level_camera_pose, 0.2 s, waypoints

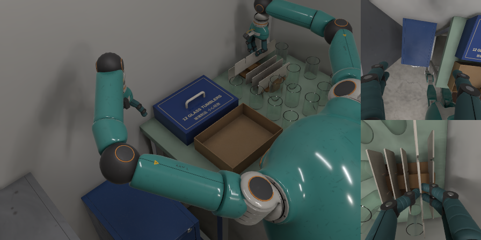R 235 1053 1397, -6 100 6, -63 -8 77, 0, tips 0 -8 145, 12 6 146, -12 7 146. L -241 892 855, 0 100 0, 71 0 71, 126, tips 0 75 145, 12 -74 147, -12 -74 147. Base. Camera 1968, -6 72 70, 100 8 0
R559763599494600506437492577000t500500500i500500500m500500500 L440723464500600500571500571126t500500500i500500500m500500500 B500500500

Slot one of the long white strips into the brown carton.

R557755595494600506437492577000t500514493i500489495m500489495
